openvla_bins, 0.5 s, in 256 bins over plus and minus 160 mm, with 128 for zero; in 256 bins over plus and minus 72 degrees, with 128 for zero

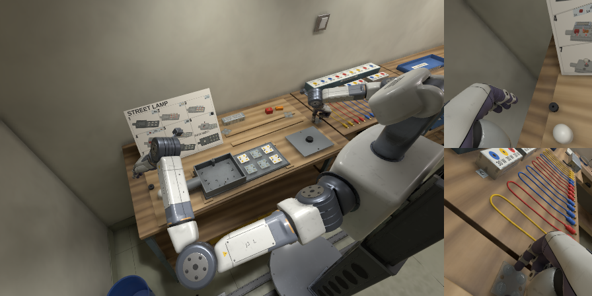R 569 -173 1293, 4 68 73, 89 -36 29, 22, tips 15 20 124, 15 72 125, 6 44 72, -10 40 64, -21 39 58. L -252 101 818, 3 69 73, 94 23 -26, 96, tips 15 12 123, 21 -106 124, 4 -106 125, -13 -107 122, -28 -104 102. Base. Camera 854, -4 -69 -72

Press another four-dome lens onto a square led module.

125 125 120 128 127 127 8 129 134 127 128 122 127 128 128 125 128 129 125 128 129 125 128 128 128 128 128 128 255 128 128 128 128 128 128 128 128 128 128 128 128 128 128 128 128 128 128
